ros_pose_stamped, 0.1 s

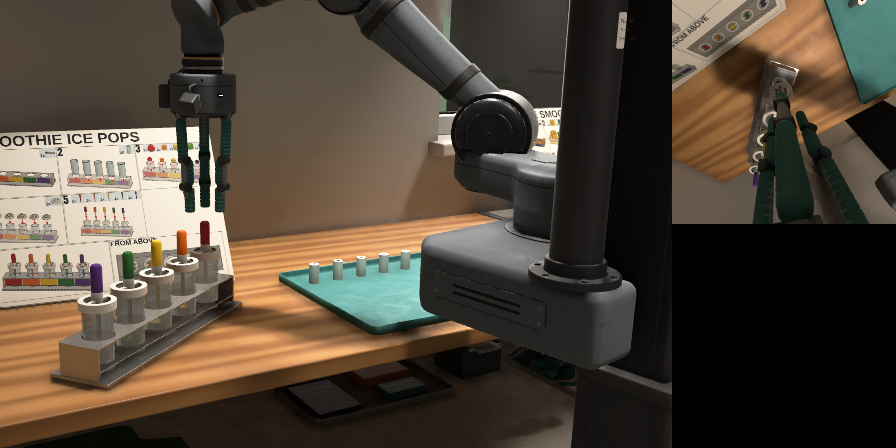R 595 186 180, -1 1 -100, -4 -100 -1, 37. Base. Camera -497 865 445, 73 -64 -23, -65 -76 2
pose: {position: {x: 0.5951, y: 0.1863, z: 0.1801}, orientation: {x: -1.000, y: 0.022, z: 0.007, w: 0.005}}
gripper: {position: 0.0367}
base: {forward: 0.0000, left: 0.0000, turn_left: 0.000}

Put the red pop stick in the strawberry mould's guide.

pose: {position: {x: 0.5785, y: 0.1815, z: 0.2232}, orientation: {x: -1.000, y: 0.021, z: 0.005, w: 0.001}}
gripper: {position: 0.0701}
